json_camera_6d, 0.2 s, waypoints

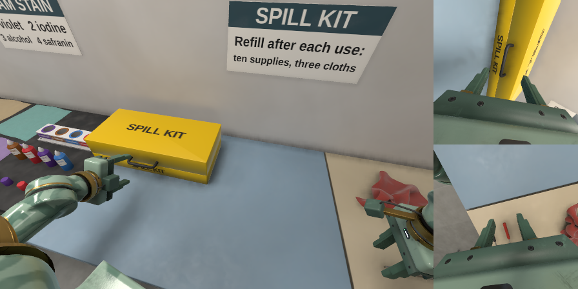R 352 237 399, 0 74 68, 27 -65 71, 46. L -276 76 576, 22 -14 96, 14 -98 -17, 70. Base. Head 26 43. Camera 572, 0 -73 -68
{"right": {"position": [0.352, 0.237, 0.399], "rotation": [-0.962, -0.186, 0.199, 0.272, -0.651, 0.709], "gripper": 0.046}, "left": {"position": [-0.276, 0.076, 0.576], "rotation": [-0.965, -0.172, 0.198, 0.138, -0.975, -0.174], "gripper": 0.070}, "base": [0.000, 0.000, 0.000], "head": [0.450, 0.750]}

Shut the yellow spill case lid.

{"right": {"position": [0.352, 0.237, 0.399], "rotation": [-0.962, -0.186, 0.199, 0.272, -0.651, 0.709], "gripper": 0.046}, "left": {"position": [-0.278, 0.069, 0.559], "rotation": [-0.965, -0.173, 0.196, 0.159, -0.984, -0.086], "gripper": 0.070}, "base": [0.000, 0.000, 0.000], "head": [0.447, 0.751]}
